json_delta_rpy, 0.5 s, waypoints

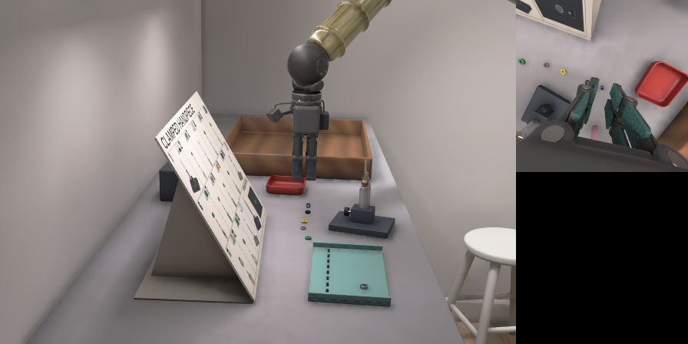R 675 -458 89, 0 0 -100, -24 -97 0, 23. Camera 1080 918 497, -21 -94 -28, -98 21 2

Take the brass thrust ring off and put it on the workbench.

{"arm": {"position": {"x": -28.6, "y": 57.2, "z": 90.0}, "rotation": {"roll": -0.2, "pitch": 0.5, "yaw": 0.0}}}
